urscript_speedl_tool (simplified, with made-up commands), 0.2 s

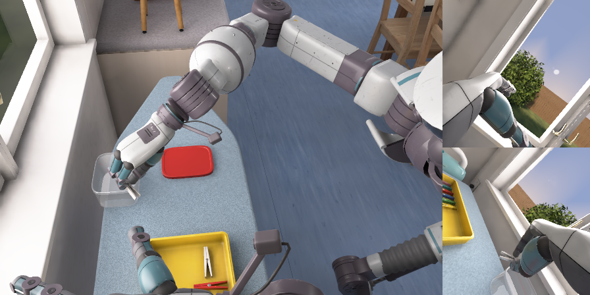R -209 673 563, -41 91 -1, -66 -31 -68, 0, tips 21 43 153, 24 71 155, 9 55 88. L -159 427 227, -68 26 69, 73 22 64, 119, tips 21 14 152, 30 -130 154, 6 -130 154. Camera 1671, 1 71 71, 100 -1 0

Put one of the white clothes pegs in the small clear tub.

right: speedl(in_tool([-0.194, -0.047, 0.058, -0.16, -0.03, -0.49]), a=5)
right: rq_move(255)
right: set_thumb([0.000, 0.000, 0.000])
right: set_index([0.000, 0.000, 0.000])
right: set_middle([0.000, 0.000, 0.000])
left: speedl(in_tool([-0.001, -0.001, -0.002, 0.00, 0.00, 0.00]), a=5)
left: rq_move(0)
left: set_thumb([0.000, 0.000, 0.000])
left: set_index([0.000, 0.000, 0.000])
left: set_middle([0.000, 0.000, 0.000])
